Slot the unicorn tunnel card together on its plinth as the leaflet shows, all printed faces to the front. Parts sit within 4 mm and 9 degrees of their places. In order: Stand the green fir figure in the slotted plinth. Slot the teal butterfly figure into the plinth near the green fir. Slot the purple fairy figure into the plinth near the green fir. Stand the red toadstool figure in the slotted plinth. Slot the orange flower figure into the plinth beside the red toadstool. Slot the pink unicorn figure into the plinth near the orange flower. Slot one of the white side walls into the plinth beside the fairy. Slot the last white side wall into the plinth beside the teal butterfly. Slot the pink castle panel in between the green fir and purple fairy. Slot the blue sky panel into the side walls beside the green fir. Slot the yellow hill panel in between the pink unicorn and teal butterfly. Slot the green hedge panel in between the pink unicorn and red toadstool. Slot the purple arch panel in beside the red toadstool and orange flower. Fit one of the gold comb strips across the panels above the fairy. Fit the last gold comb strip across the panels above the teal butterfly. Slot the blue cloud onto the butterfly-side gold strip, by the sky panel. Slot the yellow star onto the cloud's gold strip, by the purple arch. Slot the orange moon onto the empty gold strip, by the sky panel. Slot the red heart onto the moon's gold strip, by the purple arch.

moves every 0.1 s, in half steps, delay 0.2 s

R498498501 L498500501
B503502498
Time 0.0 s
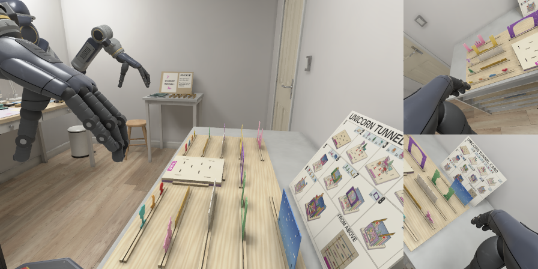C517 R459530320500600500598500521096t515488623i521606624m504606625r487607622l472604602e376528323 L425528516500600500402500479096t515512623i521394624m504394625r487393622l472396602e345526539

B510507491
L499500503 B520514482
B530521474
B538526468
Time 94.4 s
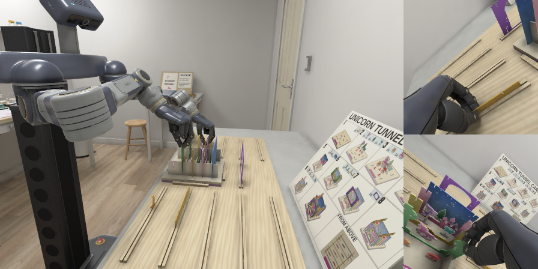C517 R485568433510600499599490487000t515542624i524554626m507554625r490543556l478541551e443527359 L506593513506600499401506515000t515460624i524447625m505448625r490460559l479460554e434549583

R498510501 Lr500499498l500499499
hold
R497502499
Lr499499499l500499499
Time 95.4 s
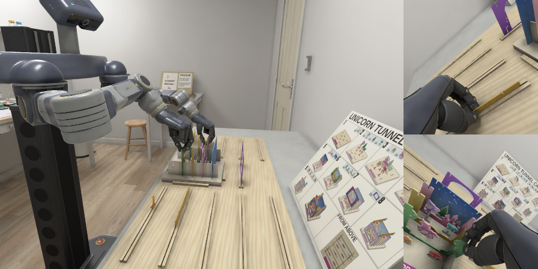C517 R485571433510600499599490487000t516540624i525555626m507555625r490543556l478541551e443528359 L506593513506600499401506515000t515460624i524447625m505448625r490457556l478458551e435549583

Rt500496500i500504500m500504500
Rt500494500i499505500m500504500r500498503l500500503
Rm500503500r500497504l500499503
Rr500498506l501498506
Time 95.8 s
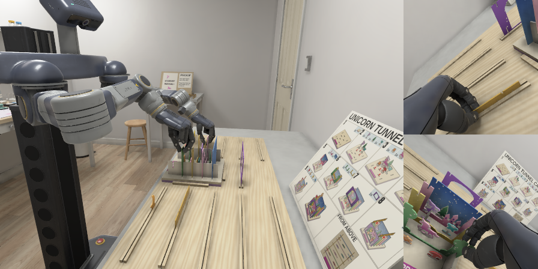C517 R485571433510600499599490487009t516536624i524559626m507559625r490542557l478541551e443528359 L506593513506600499401506515000t515460624i524447625m505448625r490457556l478458551e435549583

Rl500499503
hold
R496496500r500500502l500500502
R494490500t499499500r500500502
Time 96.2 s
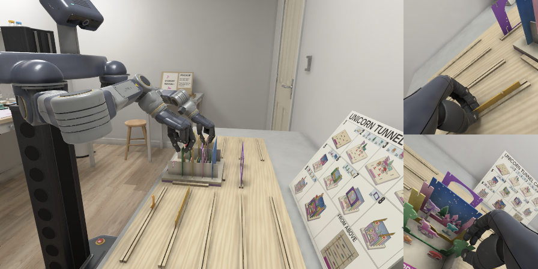C517 R485571433510600499599490487013t516533624i524561626m507561625r490540563l478540556e443528359 L506593513506600499401506515000t515460624i524447625m505448625r490457556l478458551e435549583

R496480500r500500502
R497472499r500500502l500500501
R499476498l500500501
R504486498
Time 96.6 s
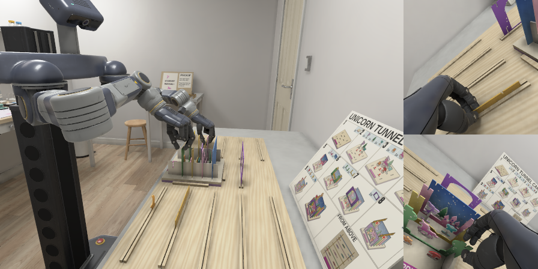C517 R484567433510599499599490487014t515532624i524561626m507561625r490540565l478540558e443526359 L506593513506600499401506515000t515460624i524447625m505448625r490457556l478458551e435549583

R524488496
R544484492l501499501e500496500
R569486488501500502500e504498505 Lt500489496m500507497
R590492486e508498510
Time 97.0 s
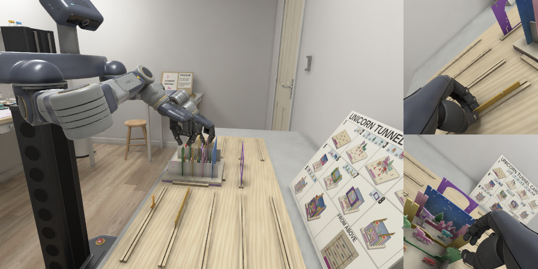C517 R490564432510600499599490487014t515532624i524561626m507561625r490540566l478539559e443525360 L506593513506600499401506515000t515460624i524447625m505448625r490457556l478458551e435549583

R596498486501500502500
R596500486
R597504483500500500500
R595510484e526506530
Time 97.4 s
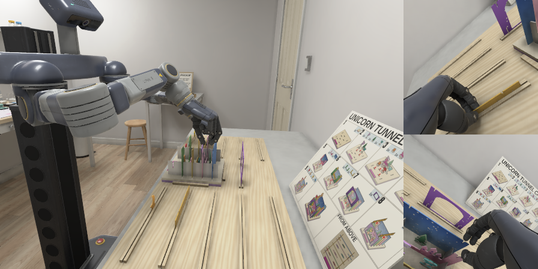C517 R511563430507600500599493486014t515532624i524561626m507561625r490540566l479539560e446526363 L506593513506600499401506514000t514460624i524447625m506448626r490457556l478458551e435549583

R591518485500502500500
R583522487500502500500
R553520493
R523514497
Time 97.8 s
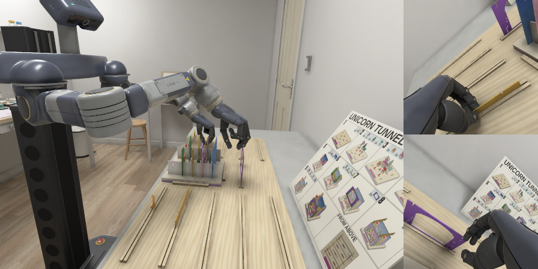C517 R533567426506600499599494486014t515532624i524561626m507561625r490540566l479539560e452529370 L507593513506600499401506514000t514460624i524447625m506448626r490457556l478458551e434549584

R506508498
hold
hold
L497500499
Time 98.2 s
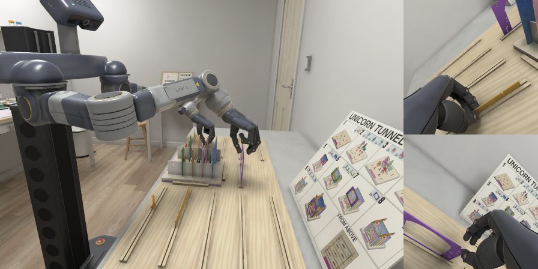C517 R535569426506600499599494486014t515532624i524561626m507561625r490540566l479539560e453530371 L506593513506600499401506514000t514460624i524447625m506448626r490457556l478458551e434549584

R497500499
R497508499
R498520501
R498526501
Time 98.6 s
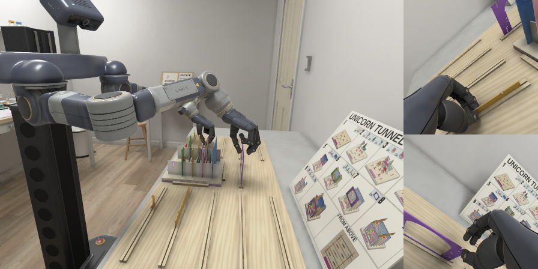C517 R535570426507600499599493486014t515532624i524561626m507561625r490540566l479539560e453531371 L506593513506600499401506514000t514460624i524447625m506448626r490457556l478458551e434549584

R496524500e500506500
R497514499
R497504499500500500500
R497500499
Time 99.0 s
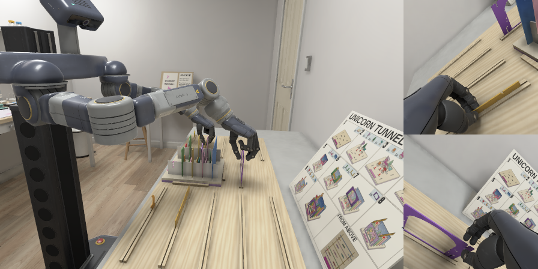C517 R535575426507600499599493486014t515532624i524561626m507561625r490540566l479539560e453532371 L506593513506600499401506514000t514460624i524447625m506448626r490457556l478458551e434549584

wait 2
Rt500505500i500493499m500495500
hold
Rt500505500i500494500m500495500
Rt500504500i500495500m500495500
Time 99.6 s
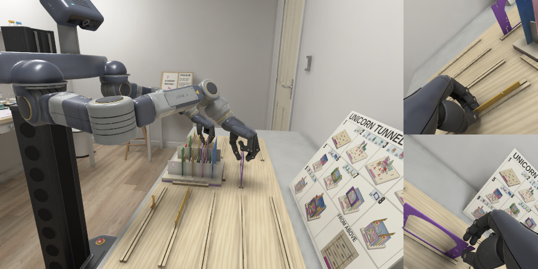C517 R535575426506600499599494486008t515535624i524557626m507558625r490540566l479539560e453532371 L506593513506600499401506515000t514460624i524447625m506448626r490457556l478458551e434549584

Rt500504500i500496500m500495500
Rt500505500m500496500
Rt501504498i499497499m499499499
Rt501509496i498495498m499497498r500500497l500500498
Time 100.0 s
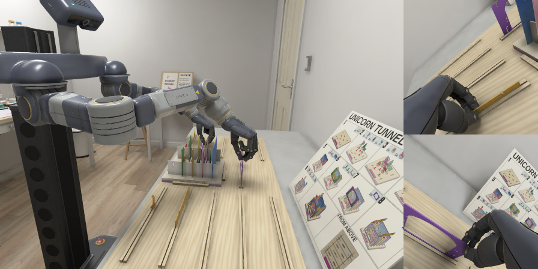C517 R535575426506600499599494486000t515538625i524552626m507553626r490540566l479539560e453532371 L506593513506600499401506515000t514460624i524447625m506448626r490457556l478458551e434549584

Rt502513495i498493497m499495497l501500497
Rr500500497
Rr500500497l501500497
Rt501512496r500500497
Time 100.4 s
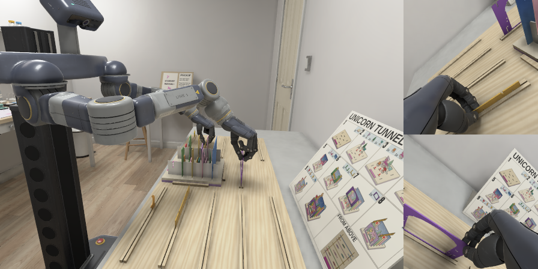C517 R535575426506600499599494486000t515539624i524552625m506552625r490540563l479539557e453532371 L506593513506600499401506514000t514460624i524447625m506448626r490457556l478458551e434549584

Rr500500497l500500498
Rr500500497l500500498
hold
R497488499r500501498l500501498
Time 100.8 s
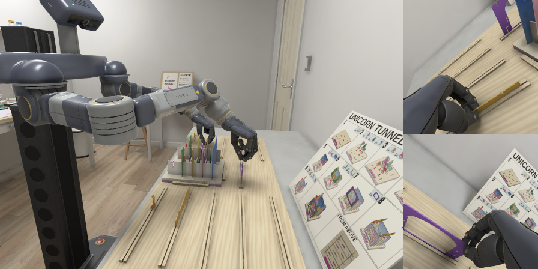C517 R535575426506600499599494486000t515540624i524552625m506552625r491540560l479539555e453532371 L506593513506600499401506515000t514460624i524447625m506448626r490457556l478458551e434549584

R497472499
R496450500
R494432500r499501499l500501499
R483420501e500458504
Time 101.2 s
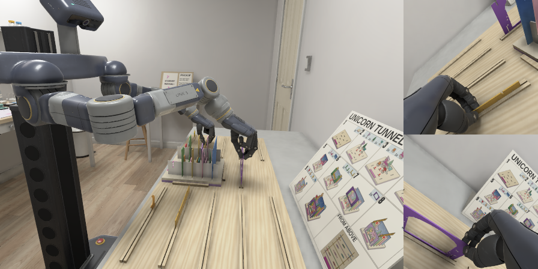C517 R535569426506600499599494486000t515540624i524552625m506552625r491541558l479540552e453530371 L506593513506600499401506514000t514460624i524447625m506448626r490457556l478458551e434549584

R467410503e493450499
R450410506r500501499l500501499e486450493
R434418508
R420434510
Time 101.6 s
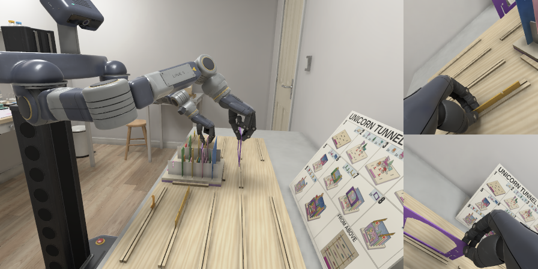C517 R530553427507600499599493486000t515540624i524552625m506552625r490541557l478541552e451520370 L506593513506600499401506515000t514460624i524447625m506448626r490457556l478458551e434549584

R410450512 Lt499490496m500508496
R403464512e477474481
R397476513e481488482
R393488514e490502487
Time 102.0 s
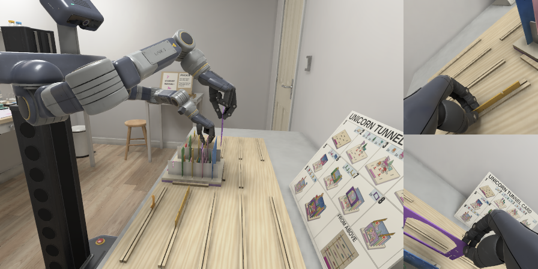C517 R509539430507600499599493486000t515540624i524552625m506552625r490542556l478542551e446513366 L506593513506600499401506515000t514460624i524447625m507448626r490457556l478458551e434549584

R395498514e496510491
R399510512e497508493
R403522512e498506494
R426524509e499504498
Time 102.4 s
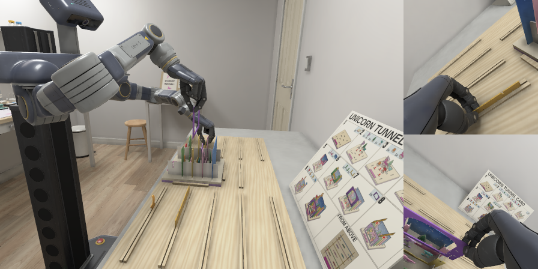C517 R486538433507600499599493486000t515540624i524552625m506552625r490542556l478542551e444513364 L506593513506600499401506514000t514460624i523448625m507448625r490457556l478458551e434549583

R463518505
R487512501
R496512500
R497508499501500502500
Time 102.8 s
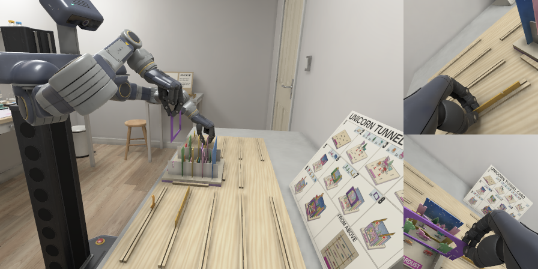C517 R477542434507600499599493486000t515540624i524552625m506552625r490542556l478542551e444514363 L506593513506600499401506514000t514460624i523448625m507448625r490457556l478458551e435549583

hold
Lt500489496
hold
hold
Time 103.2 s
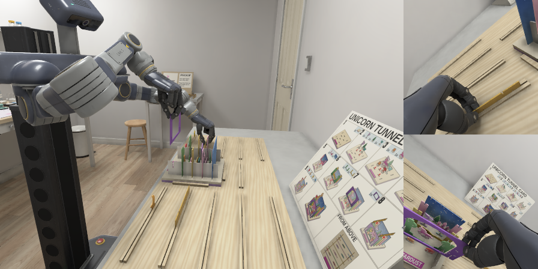C517 R477543434506600499599494486000t515540624i524552625m506552625r490542556l478542551e444515363 L506593513506600499401506514000t514460624i523448625m507448625r490457556l478458551e434549584

R498510501501502497500e495496493
R500526500502504495500e492498492
R499546498502504495500e491504489
R497560499e493510488
R497552499e497514493
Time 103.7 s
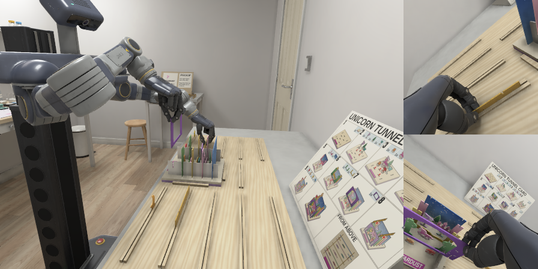C517 R477551434509600500598491483000t515540624i524552625m506552625r490542556l478542551e443515362 L506593513506600499401506514000t514460624i523448625m507448625r490457556l478458551e434549583

R497536499
R497518499
hold
hold
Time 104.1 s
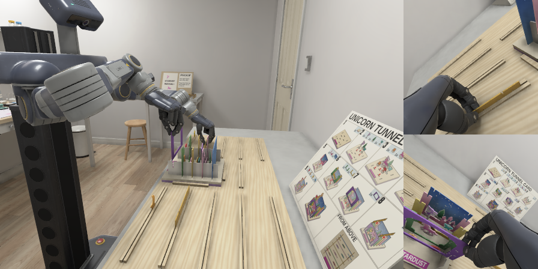C517 R477558434509600500598492483000t515540624i524552625m506552625r490542556l478542551e443517361 L506593513506600499401506514000t514460624i523448625m507448625r490457556l478458551e434549584

hold
R497500499
R497504499
R497512499
R497520499
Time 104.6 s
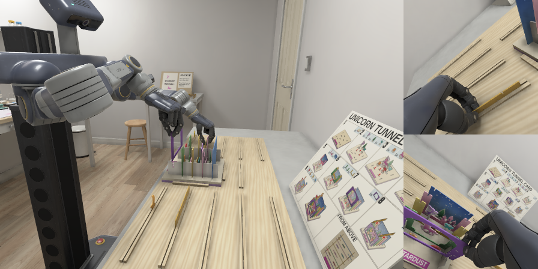C517 R477558434509600500598491483000t515540624i524552625m506552625r490542556l478542551e443518361 L506593513506600499401506514000t514460624i523448625m507448625r490457556l478458551e434549583

R497526499
R498526501 Lt501489496
R498522501
R497514499
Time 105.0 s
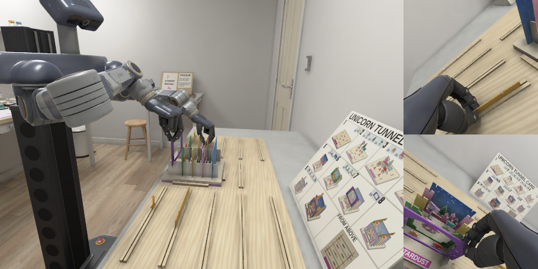C517 R477564434509600500598491483000t515540624i524552625m506552625r490542556l478542551e443520360 L506593513506600499401506514000t514460624i523448625m507448625r490457556l478458551e434549584

R497506499
hold
hold
R497506499
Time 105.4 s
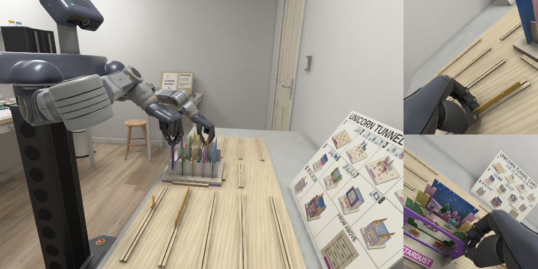C517 R477566434509600500598491483000t515540624i524552625m506552625r490542556l478542551e444522360 L506593513506600499401506514000t514460624i523448625m507448625r490457556l478458551e434549584

R497512499e499500498
R497518499
R497518499
R497516499
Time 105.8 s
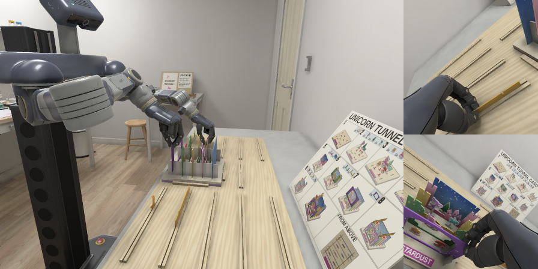C517 R477568434509600500598491483000t515540624i524552625m506552625r490542556l478542551e444522360 L506593513506600499401506515000t515460624i523448625m507448625r490457556l478458551e434549583

R497512499
R497506499
hold
hold
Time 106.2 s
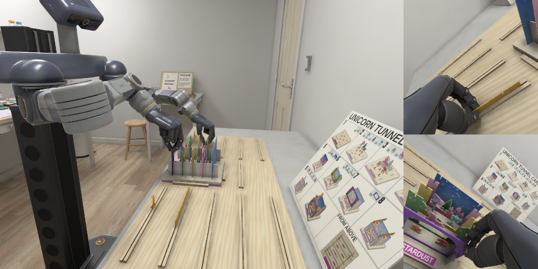C517 R477571434509600500598491483000t515540624i524552625m506552625r490542556l478542551e444523360 L506593513506600499401506515000t515460624i524448625m507448625r490457556l478458551e434549583

Rt500506498i499496499m500498499 L497482499
Rt500501500i500499500m500499500 L497464499500502500500
Rt500498500i500501500m500501500 L499458498499510498500e499474507
Rt500497500i500503500m500503500 L498460496500522500500e495470509
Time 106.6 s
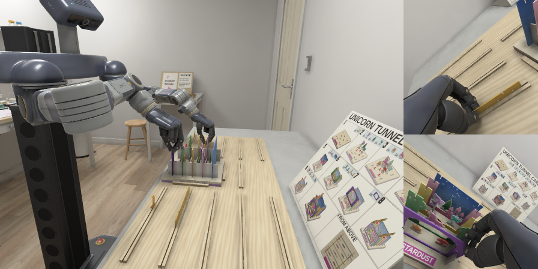C517 R477571434509600500598491483000t514539624i524552626m506553625r490542556l478542551e444523360 L506590512506600499401506515000t515460624i524448625m507448625r490457556l478458551e435547584

R496498500t500497500i500504500m500504500 L499460492500530500500e494472507
R496492500t500495500i500508500m500506500r500499502l500499501 L498456486500532500500
R496482500m500505500r500497503l501497503 L496456480500534500500
R496476500r500499506l501498505 L495458474500536500500
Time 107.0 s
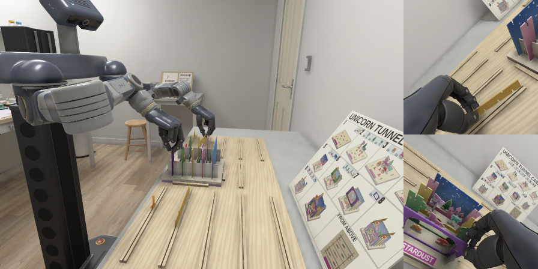C517 R477570434509600500598491483007t514535624i524557626m506557625r490542557l478541551e444523360 L506581511506600498406506535000t515460624i524448625m507448625r490457556l478458551e434541585

R497476499t501499500m500502500r500500504 L497460471498536501500
R498480496r500499503l500500502 L495464467498534501500
R501486493r500500502l500500502 L496468465499534498500e527490487
R502490488r500500502e487494490 L495468463500534500500e529490486
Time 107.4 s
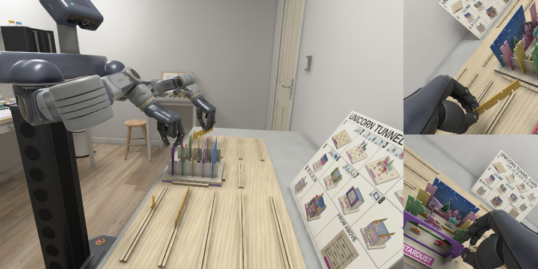C517 R476566434509600500598491483014t515532624i524561626m506561625r490540562l479539556e443521360 L506572504505600496419506559000t515460624i524448625m507448625r490457556l478458551e437538584

R503492477r500500502l500500502e479498481 L494470461500534500500e536494483
R505496465r500500502e468506470 L494474459500534500500e535498481
R510504450501498502500r500500502l500500502e452518457 L496476458500534500500e540500477
R512512436e439528452 L496478458500536500500e541500474
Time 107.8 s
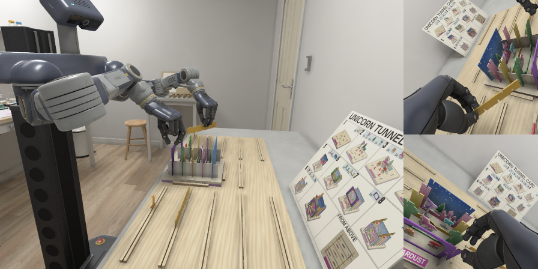C517 R478564428508600500598492484014t515532624i524561626m506561625r490540565l478539558e439521356 L505565495503600495440506580000t515460624i524448625m507448625r490457556l478458551e444537580

R514520431e432530453 L494480455498536501500e542500471
R513524432498500501500 L494482455498534501500
R513526434 L495484457500534500500
R514528435500498500500 L495486457500534500500
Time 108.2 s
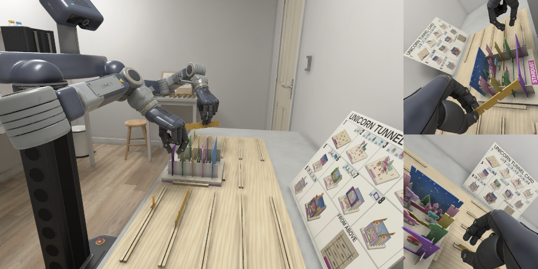C517 R481569413507600500599493484014t515532624i524561626m506561625r490540566l478539560e424527345 L504561485502600494464506593000t515460624i524448625m507448625r490457556l478458551e453536574

R512532436e435530475 L494486455500534500500
R512532436e441524484 L493488453499534498500
R513534438e447528488 L494492455499534498500
R514536440498500501500e451528488 L494496455500534500500
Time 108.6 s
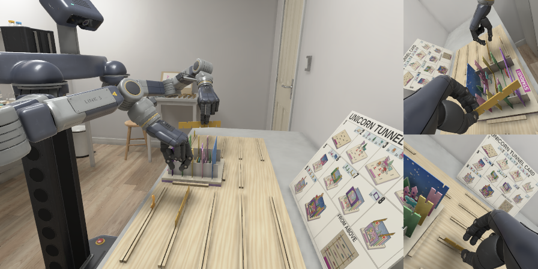C517 R484575401507600500599493485014t515532624i524561626m506561625r490540566l478539560e410534340 L503558476501600494487506599000t515460624i524448625m507448625r490457556l478458551e462536565

R513540443e461526495 L496502460500530500500
R511540448500498500500e462526497 L496506469500524500500
R505532465e473520498 L495506483500516500500
R501520482 L497504493500508500500
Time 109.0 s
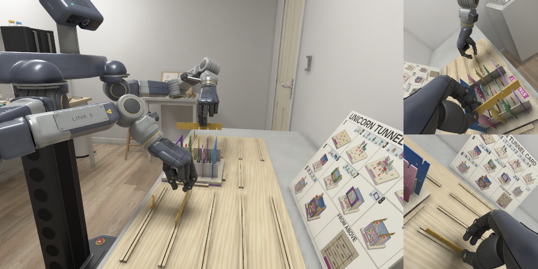C517 R488585387506600500599494486014t515532624i524561626m506561625r490540566l478539560e400540338 L502559466499600494512506599000t515460624i524448625m507448625r490457556l478458551e469537555

R500510494 L498506501
L499508503
R500500500 L499506503
hold
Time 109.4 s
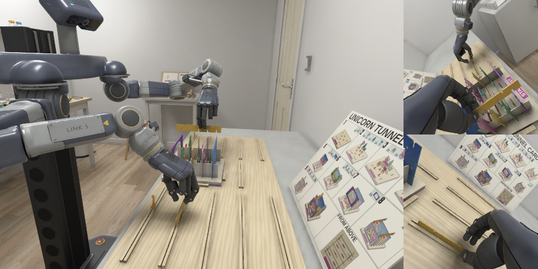C517 R488588385506600500599494486014t515532624i524561626m506561625r490540566l478539560e398542338 L502560466499600494514506599000t515460624i524448625m507448625r490457556l478458551e470538554

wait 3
R497498503
L499500503
R497498503
hold
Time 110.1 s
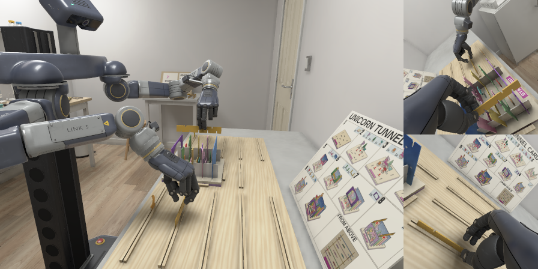C517 R488588385506600500599494486014t515532624i524561626m506561625r490540566l478539560e398542338 L502561466499600494514506599000t515460624i524448625m507448625r490457556l478458551e469538554

hold
L496498502
R498500501 L496500502500502500500
R499512503 L498504501497506499500
R499524503498500501500 L498510501497508499500
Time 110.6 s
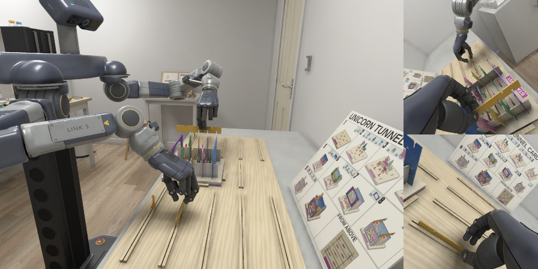C517 R488588385506600500599494486014t515532624i524561626m506561625r490540566l478539560e398542338 L502561466499600494515506599000t515460624i524448625m507448625r490457556l478458551e469538554

R499524503 L498510501
R499518503 L498508501500502500500
L498504501
R498500501
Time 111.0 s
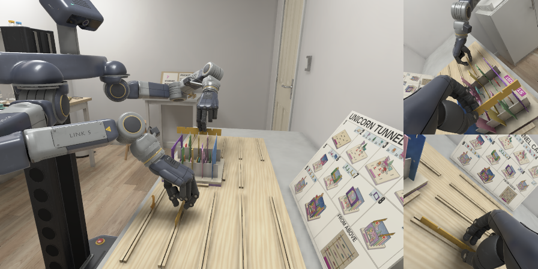C517 R488593386505600499599494486014t515532624i524561626m506561625r490540566l478539560e398545339 L502563466499600493518507598000t515460624i524448625m507448625r490457556l478458551e469540554

hold
hold
Rt500505500i500494500m500495500 L498502501
L498504501
Rt500505500i500493499m500495500 L498508501e499496503
